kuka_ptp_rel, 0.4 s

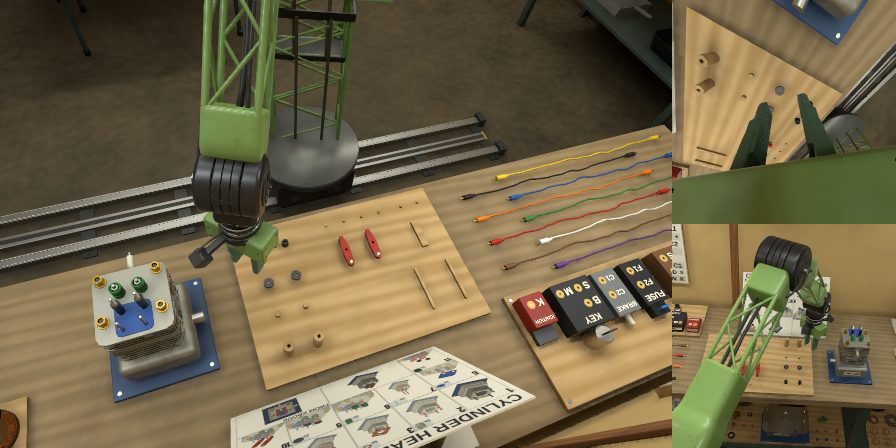R joints 8 56 84 0 40 23, 983 -125 150, 0 0 -100, -51 -86 0, 34. Torso joints 853. Base. Camera 1339 -40 864, -53 9 -85, 4 100 9

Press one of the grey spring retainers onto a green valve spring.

PTP_REL {A1 -3.73, A2 2.41, A3 5.00, A4 0.00, A5 -7.41, A6 3.73}
